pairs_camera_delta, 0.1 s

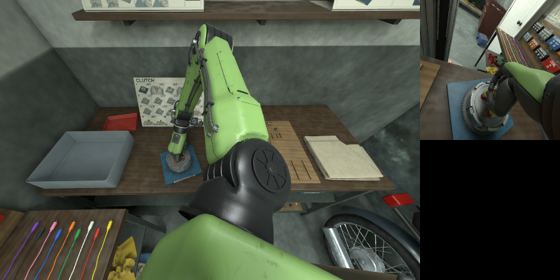R -140 82 693, 0 61 79, -39 73 -57, 0, tips 16 35 106, 20 55 108, 7 44 70, -10 42 62. Base. Head -66 52. Camera 693, 0 -61 -79

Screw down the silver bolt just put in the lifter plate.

position x=+0 y=+0 z=+1 thumb thumb_x=+3 thumb_y=+3 thumb_z=-1 index index_x=-1 index_y=-2 index_z=-1 middle middle_x=+0 middle_y=+0 middle_z=-1 ring ring_x=+0 ring_y=+0 ring_z=+0 | base forward=+0 left=+0 turn_left=+0.0
